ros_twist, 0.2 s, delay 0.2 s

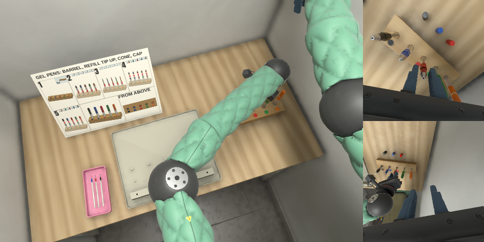R 993 -385 413, -30 -8 -95, 28 -96 -1, 30. L 845 -234 123, 0 0 -100, 40 -92 0, 22. Base. Camera 534 220 1068, 34 -14 -93, -38 -92 0

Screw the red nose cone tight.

right_twist: {linear: {x: 0.000, y: 0.000, z: 0.000}, angular: {x: 0.00, y: 0.00, z: 0.00}}
right_gripper: {position: 0.030}
left_twist: {linear: {x: 0.000, y: -0.001, z: -0.002}, angular: {x: 0.01, y: 0.00, z: 1.07}}
left_gripper: {position: 0.008}
cmd_vel: {linear: {x: 0.000, y: 0.000}, angular: {z: 0.00}}
